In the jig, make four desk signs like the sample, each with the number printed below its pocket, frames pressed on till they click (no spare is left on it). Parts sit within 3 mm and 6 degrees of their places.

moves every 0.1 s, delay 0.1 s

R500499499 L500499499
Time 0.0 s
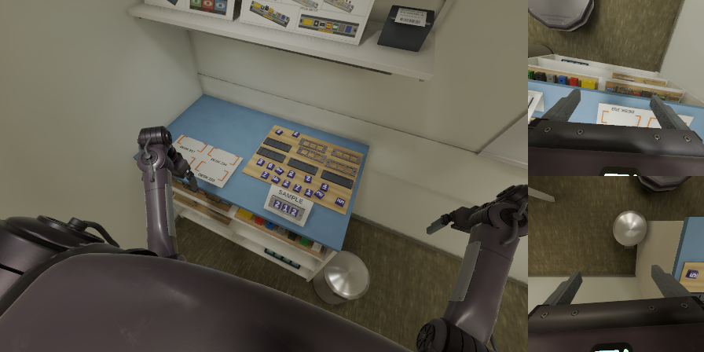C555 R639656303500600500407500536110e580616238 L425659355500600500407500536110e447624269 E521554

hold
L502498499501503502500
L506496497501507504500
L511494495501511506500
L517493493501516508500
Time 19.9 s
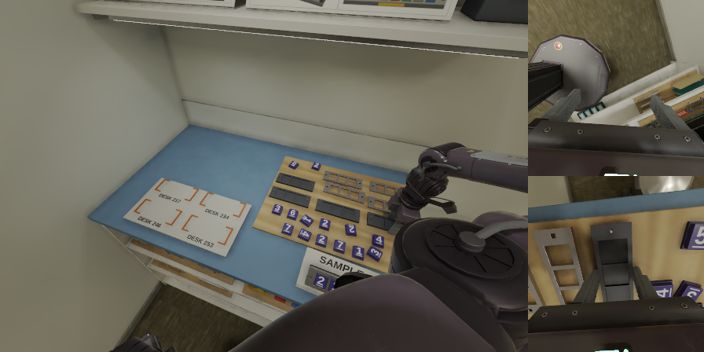C546 R606656342500600500464500407051e616545282 L447655251488599500437493578110e463618166 E466546

R493479500
R482482501
R470487503
R458492506
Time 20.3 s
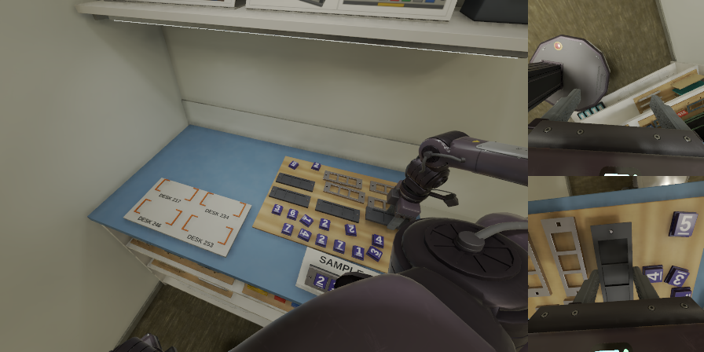C546 R600648343500600500464500407051e616543280 L447655251488599500437493578110e463618166 E466546

R449495508
R444497508
R442499508
R442500508
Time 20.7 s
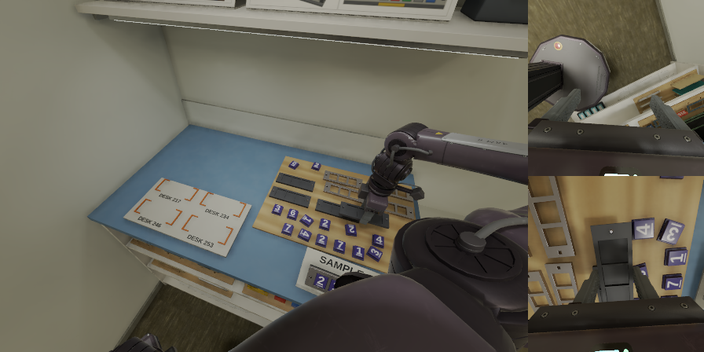C546 R578646346500600500464500407051e614546288 L447655251488599500437493578110e464618166 E466546

R442499507
R443499507
R443499508
R443499508
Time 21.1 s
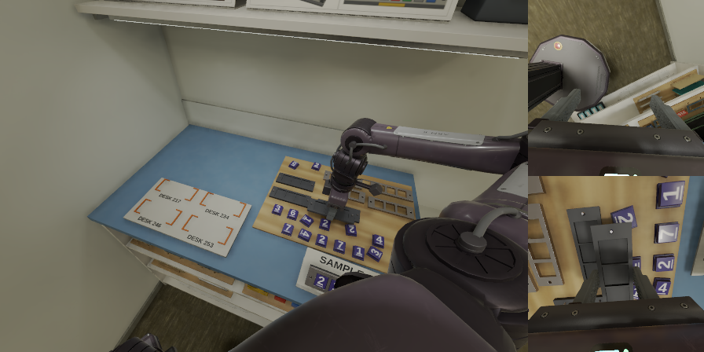C546 R552647350500600500464500407051e606552305 L447655251488599500437493578110e464618166 E466546

R443499507e466511539
R443498507501499500500e463507536
R443498508
R443499507
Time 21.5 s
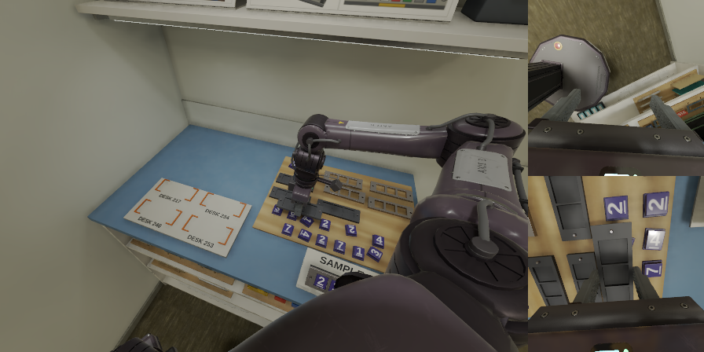C546 R527647354500600500465500406051e592557322 L447655250488599500437493578110e464618165 E466546

R442499507500500501500e451497529
R442499507e447487526
R443498509e445486521
R443499507e442487517
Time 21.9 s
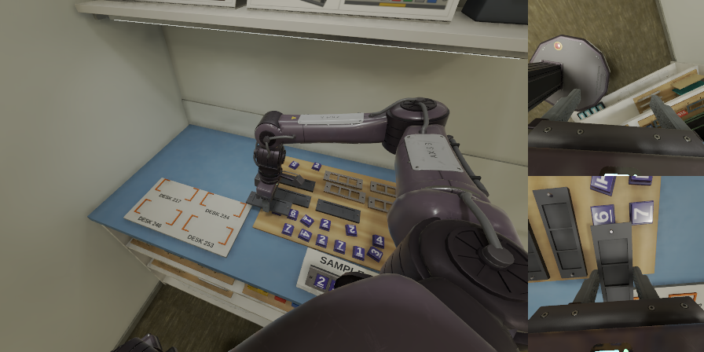C546 R501647358500600500465500406051e570556334 L448656250488599500437493578110e464618165 E466546

R443499507e439487511 Le500501501
R445501508e441495504
R447505507e442504500 Le502502502
R455508505
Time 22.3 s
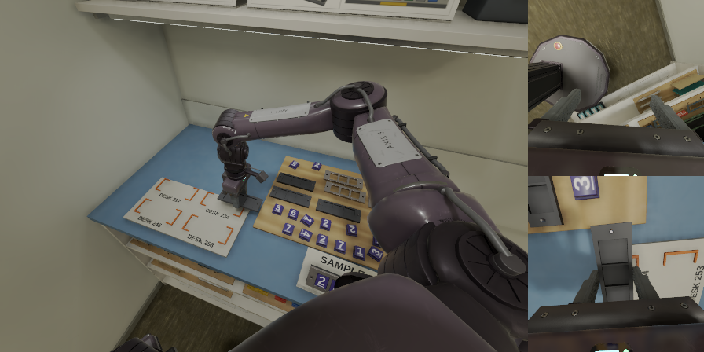C546 R476647362500600500465500406051e544550339 L448655250488599500438493578110e464617165 E466546

R465509504
R480508502
R491503501
R498501500
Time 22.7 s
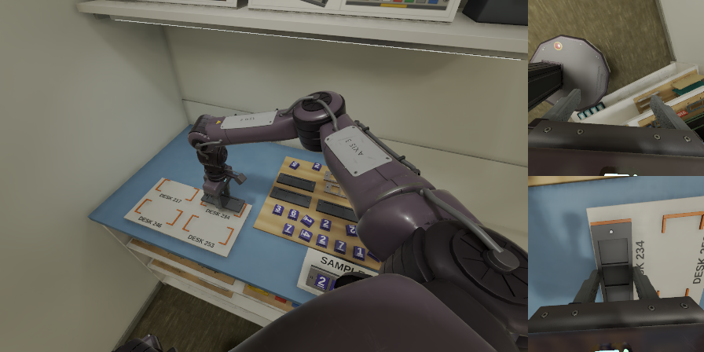C546 R463651364500600500465500406051e528555338 L448656250488599500438493578110e464618165 E466546

hold
hold
hold
R501504499
R502509499
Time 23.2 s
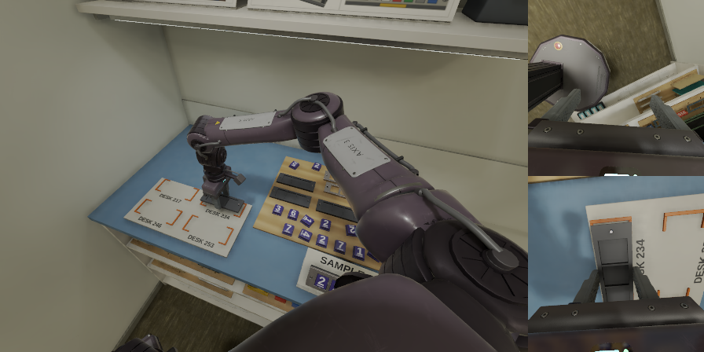C546 R463652364500600500465500406051e526555337 L448656250488599500437493578110e464618165 E466546

R502509499
R501506499
R500504499
R500503499
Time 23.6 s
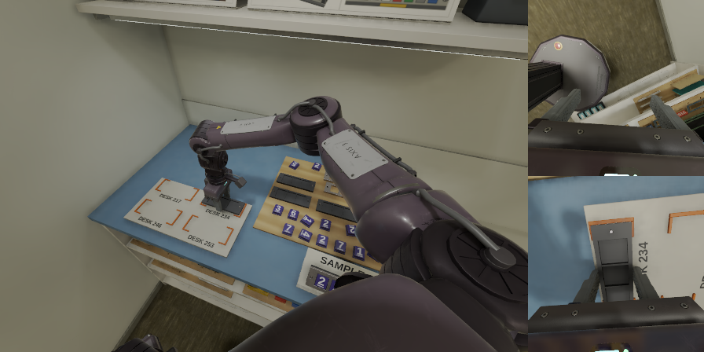C546 R463656364500600500465500406051e526557337 L448656250488599500437493578110e464618165 E466546

R501502499
hold
hold
R500500499500500500510
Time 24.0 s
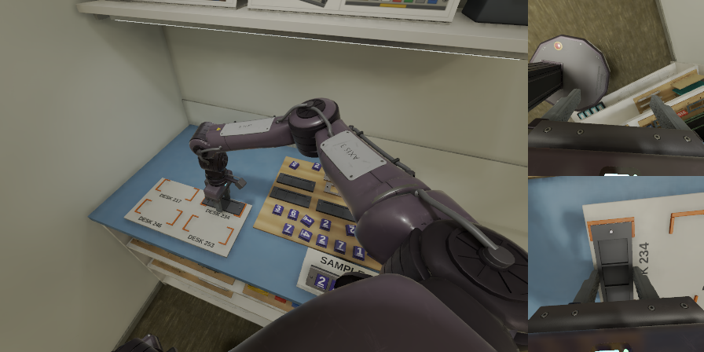C546 R463657364500600500465500406051e526558337 L448656250488599500437493578110e464618165 E466546

R500500499500500500508
hold
hold
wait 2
R500496499
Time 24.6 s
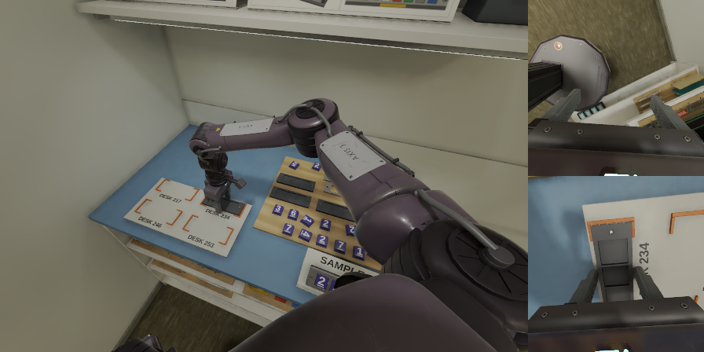C546 R463657364500600500465500406059e525558337 L448656250488599500437493578110e464618165 E466546

R500490499
R502484500
R504481501
R511483504500501501484
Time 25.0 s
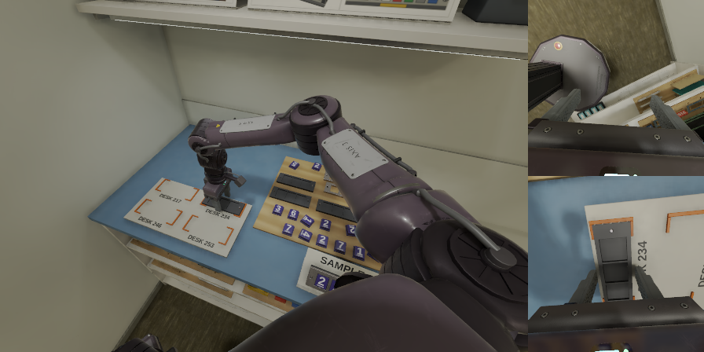C546 R463653364500600500465500406059e527556337 L448656250488599500437493578110e464618165 E466546

R521486510501501501500
R533490516501501501500
R542494521501502501500e533492503
R548497525501502501500
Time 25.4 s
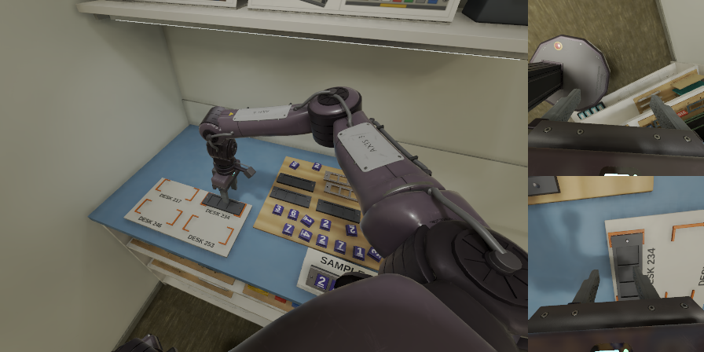C546 R472647369499600501464501407045e536553339 L448656250488599500437493578110e464618165 E466546

R550499526501502501500
R550499526501502502500
R551499526501502502500
R551499526502502501500e528498495
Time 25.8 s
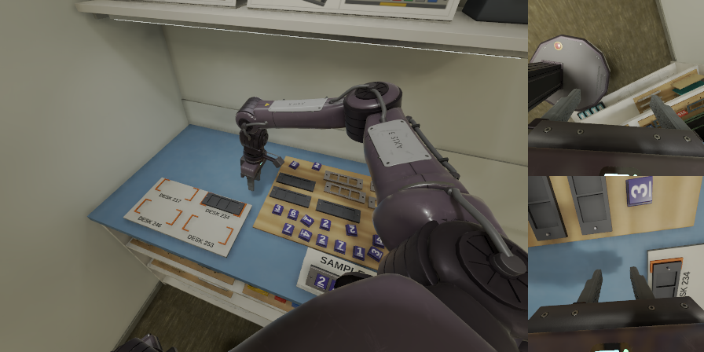C546 R494646381496600503461501408043e553551339 L448655250488599500437493578110e464618165 E466546

R550499526502502501500e524497495
R550499526501502501500
R550499526501502501500
R550499526502502501500
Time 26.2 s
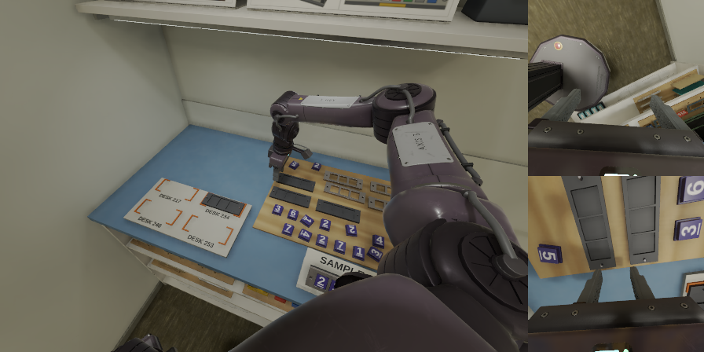C546 R516647393494600504458502409043e564551336 L448655250488599500437493578110e464618165 E466546

R551499526502502501500
R550499525502502501500
R548500525502502501500
R544502522502502501500e493504502
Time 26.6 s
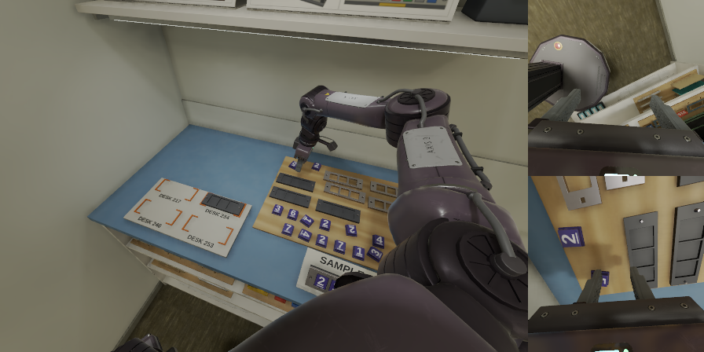C546 R539647405492599507455503411043e569552335 L448655250488599500438493578110e464618165 E466546

R535502518e487505504
R523501512501501501500
R512501505
R505499502
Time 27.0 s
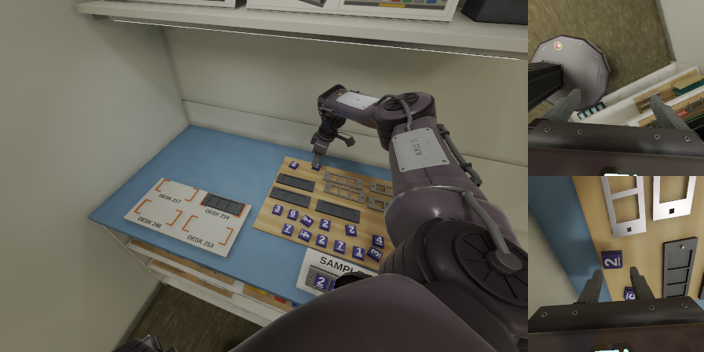C546 R554648413491599508453503412043e566555336 L447656250488599500438493578110e463618165 E466546

R502499499
hold
hold
hold
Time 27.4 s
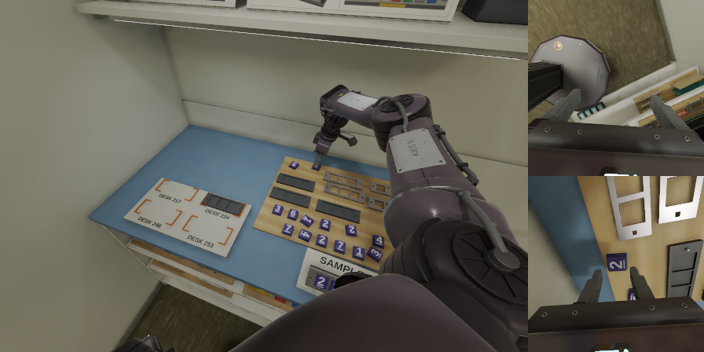C546 R556649414491599509453503412043e565555336 L447656250488599500438493578110e464618165 E466546

hold
hold
hold
R500498497
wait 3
R499506498
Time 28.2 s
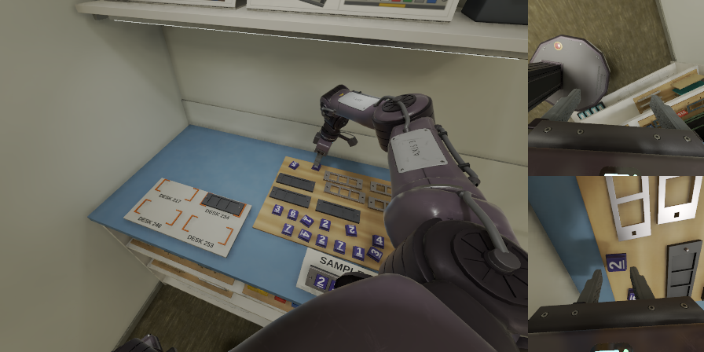C546 R556648414491599509453503412043e566555336 L447656250488599500438493578110e463618165 E466546

R499513498500501500500
R500515498
R500512498
R499508498
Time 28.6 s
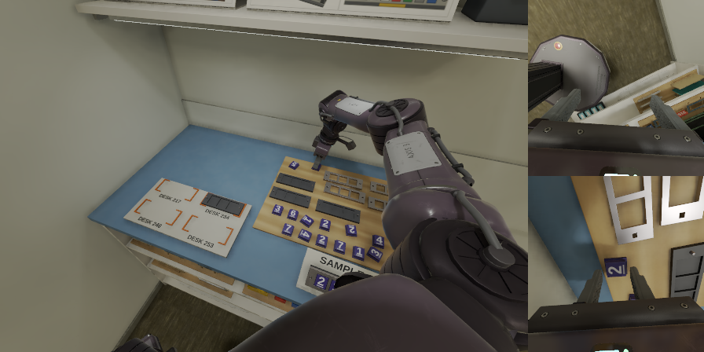C546 R556653414491599509452503412043e564558336 L447656250488599500438493578110e464618165 E466546

R500505498501500500460
R500501498501500500460
R500499498500500499460
hold
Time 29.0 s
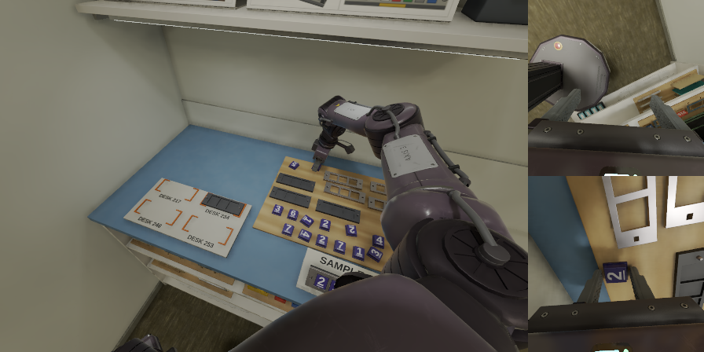C546 R556656414491599509452504412043e564560336 L448656250488599500437493578110e464618165 E466546

R500499498500500500500
R500499498500500500490
R500498498500500500490
R500493498500500500490
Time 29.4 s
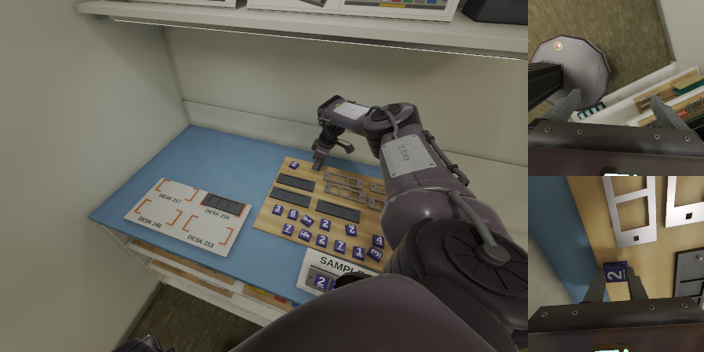C546 R556656414491599509452504412032e563560336 L448656250488599500437493578110e464618165 E466546

R500487498
R497483497
R493482495
R483484491
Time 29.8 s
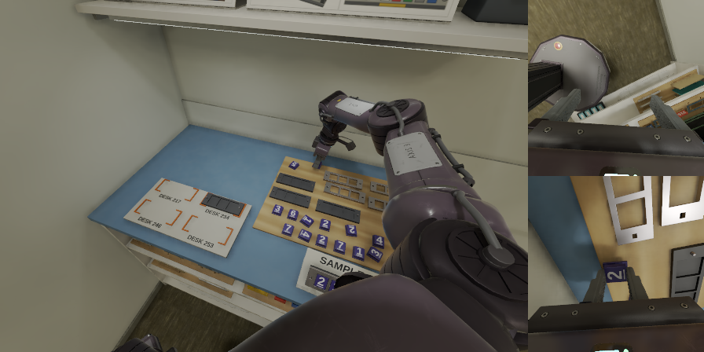C546 R555652413491599509452503412032e565557336 L447656250488599500437493578110e463618165 E466546

R472488485500499500500
R459492480500498500500
R449495476500498500500e501493499
R445497474500498500500e496495502
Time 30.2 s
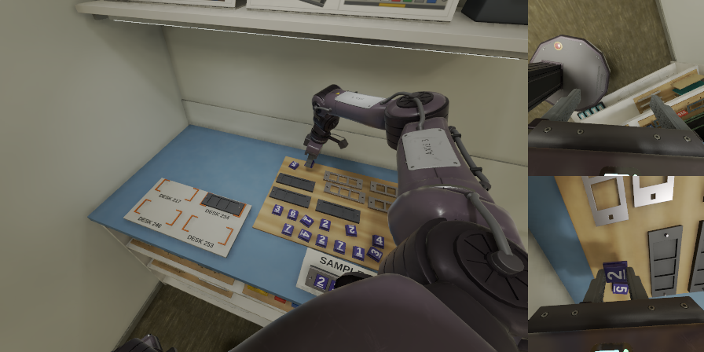C546 R543647408491599509454504411032e570553334 L447656250488599500438493578110e463618165 E466546

R444498473500498500500e490497503
R445499473500498500500
R444499474500498501500
R445499474500498500500
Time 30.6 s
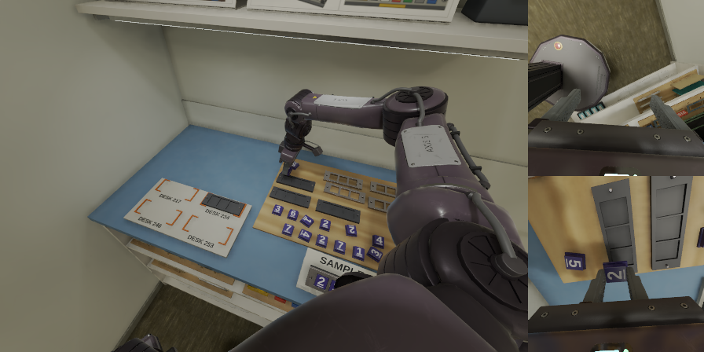C546 R519647397491599509456504410032e567551335 L448656250488599500437493578110e464618165 E466546

R445499473500498500500
R444499473500497501500e469500506 Le500502502
R444499474e466498506
R444498474500498500500
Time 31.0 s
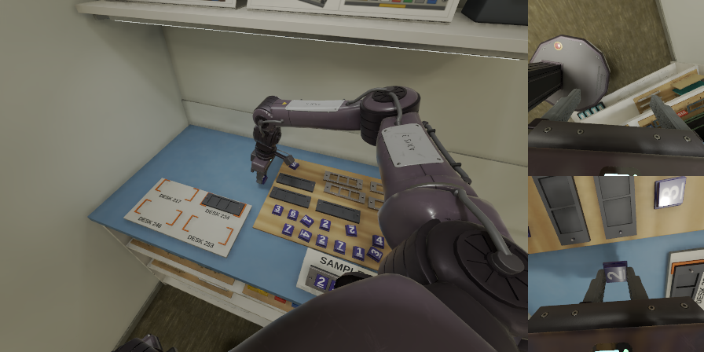C546 R494647386491599508459504409032e556552338 L448656250488599500437493578110e463618165 E466546

R445499473500498500500
R446501474500498500500
R448502475500498500500
R456503479500498500500
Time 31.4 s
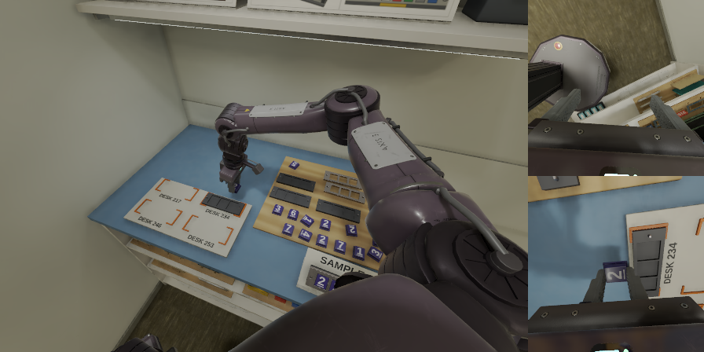C546 R470647375490599508462504408032e539553339 L448655250488599500437493578110e464618165 E466546

R467504484
R480503490500499501500
R491500494
R497499498
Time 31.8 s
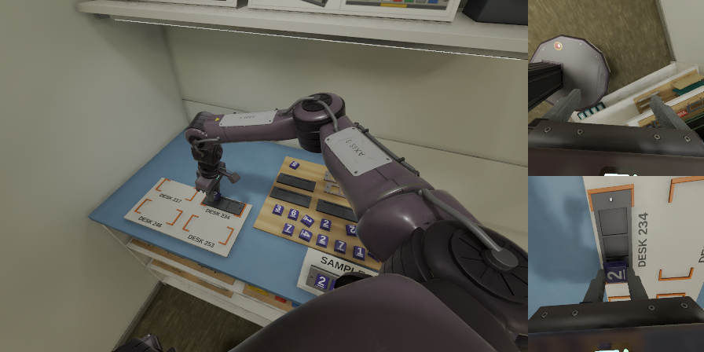C546 R455649368490599507464504407032e527555337 L448655250488599500437493578110e464618165 E466546

R500500499
hold
hold
hold
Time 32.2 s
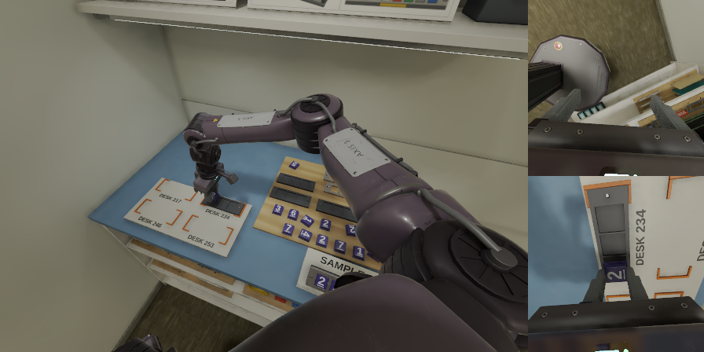C546 R454649367490599507464503407032e526556337 L448655250488599500438493578110e464618165 E466546

hold
hold
R501499500
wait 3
R500504499e496501499
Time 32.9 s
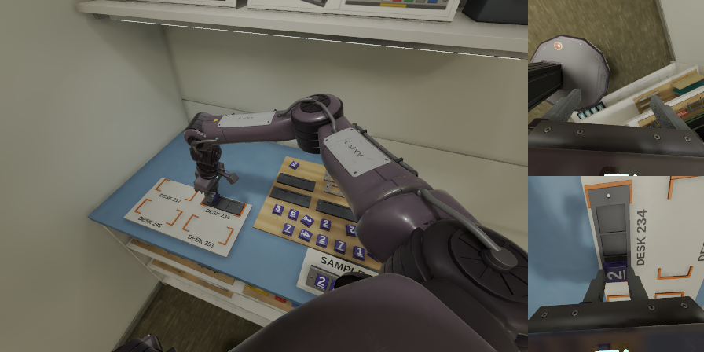C546 R454649368490599507464503407032e526556337 L448655250488599500437493578110e464618165 E466546

R500509499e495501498
R500509499e494504499
R501507499
R501505499
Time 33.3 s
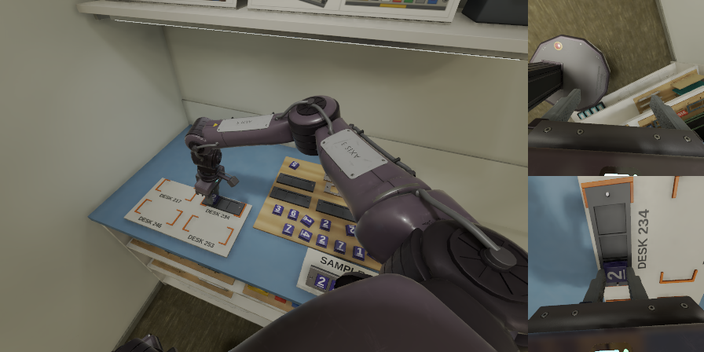C546 R454653368490599507464503407032e525556337 L448656250488599500437493578110e464618165 E466546

R501504499
R500502499
hold
hold
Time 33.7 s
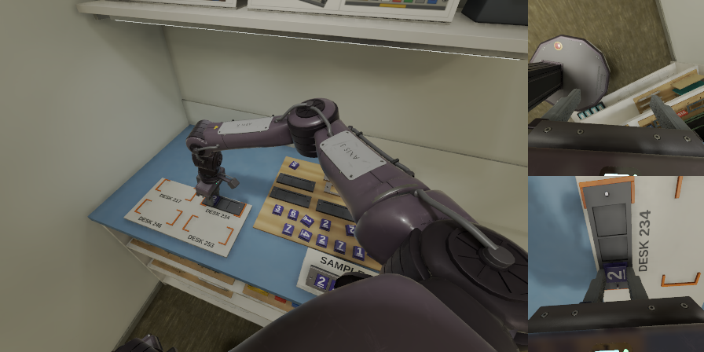C546 R454654368490599507464503407032e525558337 L448656250488599500438493578110e464618165 E466546

hold
R500500499501500500510
R500500499501500500507
hold
hold
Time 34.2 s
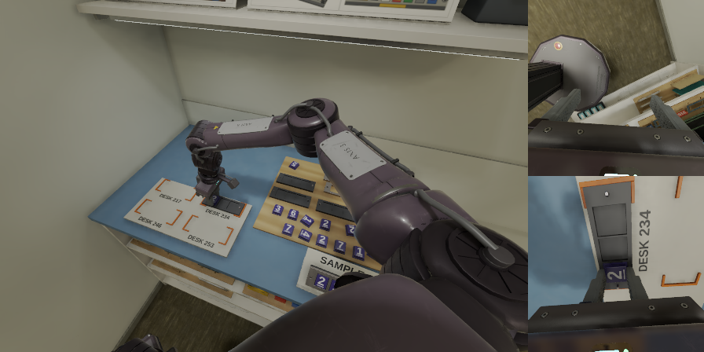C546 R454654368490599508464504407032e525558337 L448656250488599500437493578110e464618165 E466546

hold
hold
R500497499
R500491499
R502486499500500500500
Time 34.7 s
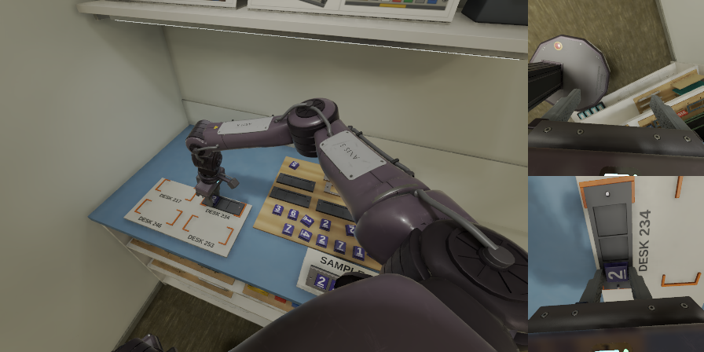C546 R454654368490599508464504407039e525558337 L448656250488599500437493578110e464618165 E466546

R505486498
R513489497499500499505
R526490495499500498500
R539492493499500498500
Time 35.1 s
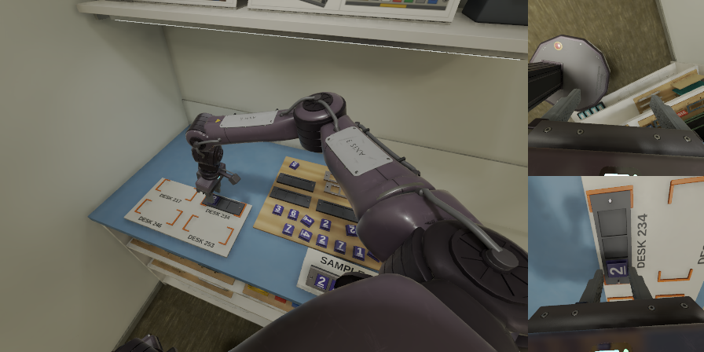C546 R457649367491599507464503407039e528555338 L448656250488599500437493578110e464618165 E466546

R552495491498501498500
R559498490498501497500e548493501
R561499489498500497500
R561500489497500497500
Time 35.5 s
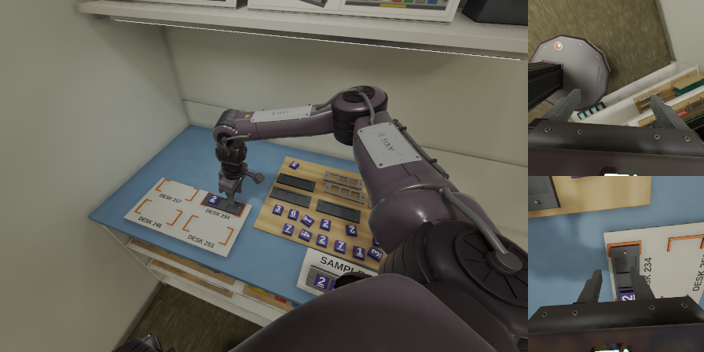C546 R478647364494600505464503407044e548552339 L448656250488599500437493578110e463618165 E466546

R560502489497501497500
R553502490498501497500
R543503491498500497500
R530502493
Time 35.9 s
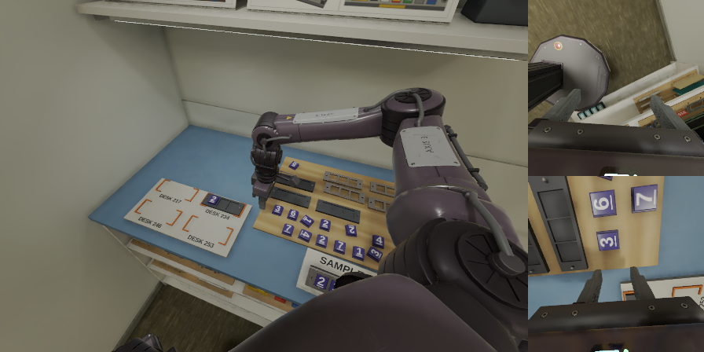C546 R503648360498600502463501407044e569552335 L448656250488599500438493578110e463618165 E466546

R516501496499500498500
R506500498
R501500499
hold
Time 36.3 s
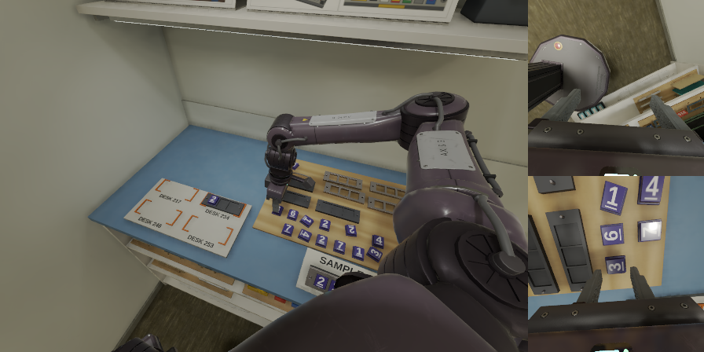C546 R512649358500600500463500407044e575552333 L448656250488599500437493578110e463618165 E466546

hold
hold
R499506499
R499513499500499501500
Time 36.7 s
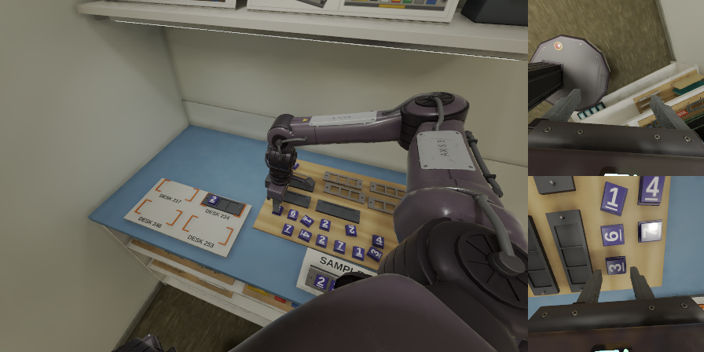C546 R512649358500600500463500407044e575552333 L448656250488599500437493578110e463618165 E466546

R500515499
R500513499
R500509499
R500505499
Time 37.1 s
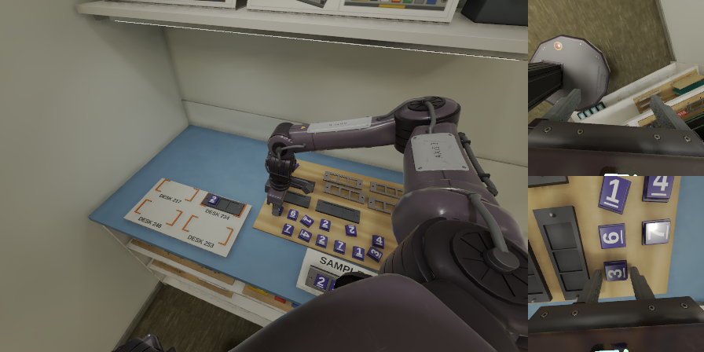C546 R512656358500600500464500407044e574555333 L448656250488599500438493578110e463618165 E466546

R500502499
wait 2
R500499499500500500460
R500499499500500500460
R500499498500500500460
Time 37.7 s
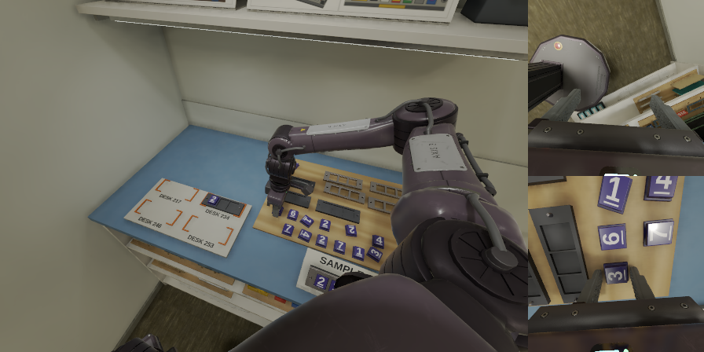C546 R512657358500600500464500407044e574555333 L448656250488599500438493578110e463618165 E466546

hold
hold
R500499499501500500467
R500498499
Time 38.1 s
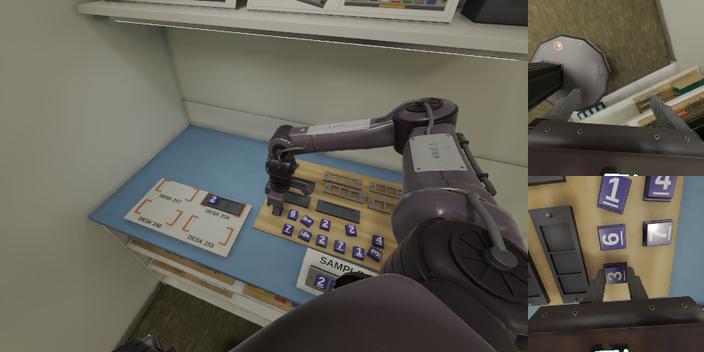C546 R512657358500600500464500407032e574555333 L448656250488599500438493578110e463618165 E466546

R500492499500500500500e499495501
R499486499e500493501
R497483499e500494500
R494483499
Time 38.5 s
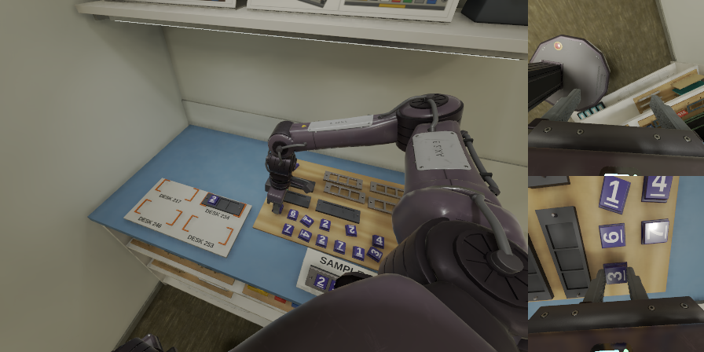C546 R512653358500600500464500407032e574553333 L448656250488599500438493578110e463618165 E466546

R484485501
R473489503
R461493504
R453496504
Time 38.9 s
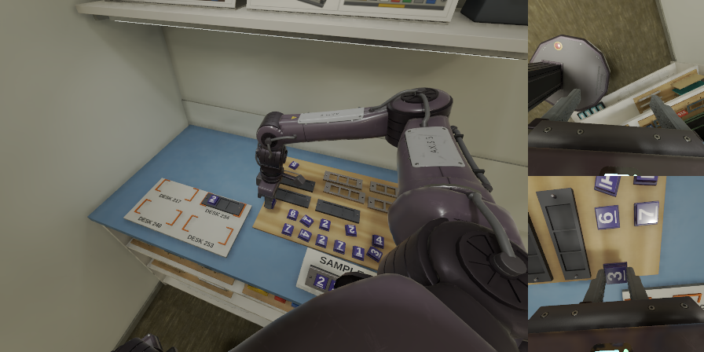C546 R503647360500600500464500407032e569552335 L448656250488599500437493578110e463618165 E466546

R449498504
R448499505e449501507
R449500505e447499503
R451501505
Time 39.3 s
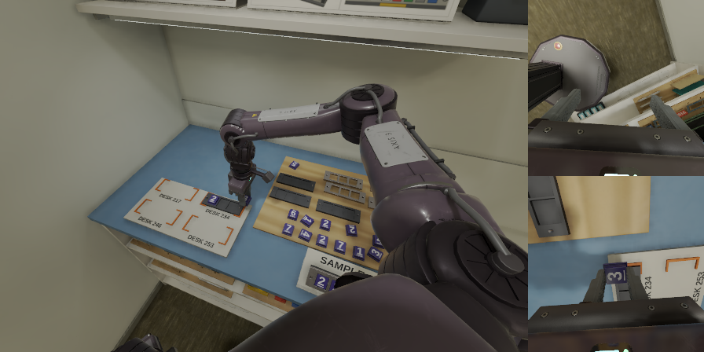C546 R481647362500600500464500407032e549552339 L448655250488599500438493578110e464618165 E466546

R459503503
R469505502501499500500
R481503502
R492501500
